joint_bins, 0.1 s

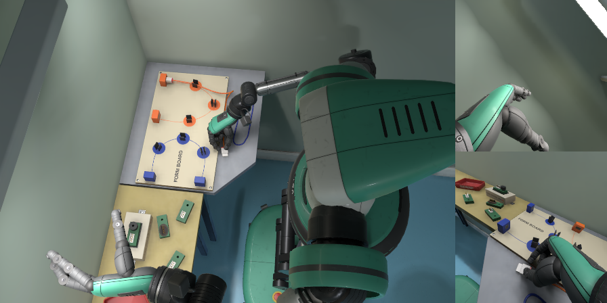R joints -32 44 6 115 65 -43 -2, 320 -262 29, -10 39 -92, 98 18 -3, 2, tips 15 35 124, 16 60 125, 6 43 75, -10 41 66, -21 39 60. L joints 57 36 3 129 42 -85 110, 460 218 702, 65 -76 2, -76 -65 0, 96, tips 15 12 123, 21 -106 124, 4 -106 125, -13 -107 122, -28 -104 102. Torso joints 375. Base. Camera 181 371 1440, 8 -40 -91, -99 -9 -4

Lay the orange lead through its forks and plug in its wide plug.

133 132 126 127 127 118 137 10 128 128 128 128 128 128 128 128 128 128 128 128 128 128 128 128 128 128 128 128 128 128 255 128 128 128 128 128 128 128 128 128 128 128 128 128 128 128 128 128 128 128
